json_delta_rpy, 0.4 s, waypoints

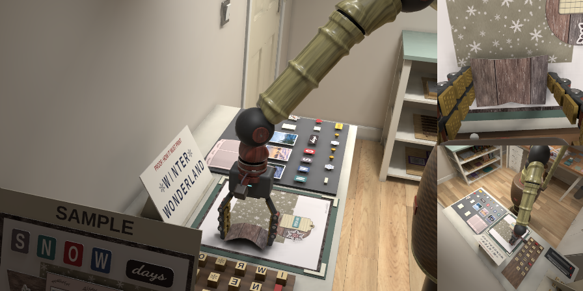R 597 335 22, -1 -1 -100, -100 1 1, 95. Base. Camera 415 1258 729, 24 -86 -45, -96 -29 4

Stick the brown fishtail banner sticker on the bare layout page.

{"arm": {"position": {"x": -1.6, "y": 0.6, "z": -6.0}, "rotation": {"roll": 0.3, "pitch": -0.2, "yaw": 0.0}, "grip": 0.80}, "base": {"forward": 0.0, "left": -0.1, "turn_left": 0.0}}
